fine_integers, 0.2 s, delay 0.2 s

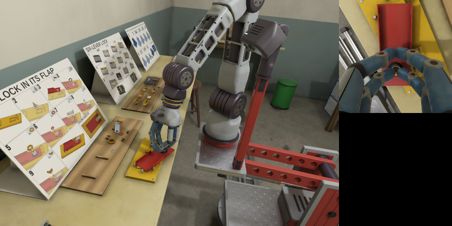R 548 323 47, 11 23 -97, 90 -43 0, 0, tips 18 -6 147, 18 6 147, -18 9 147, -18 -9 147. Base. Camera 440 942 539, 12 -86 -49, -98 -19 8
54836,32272,4740,-25263,-15890,-3278,0,1844,-570,14668,1842,645,14678,-1842,922,14678,-1842,-854,14668,0,0,0

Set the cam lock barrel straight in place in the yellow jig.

54883,31942,5656,-25632,-16440,-2165,0,1844,-297,14465,1842,208,14383,-1842,460,14410,-1842,-395,14437,1,-16,0
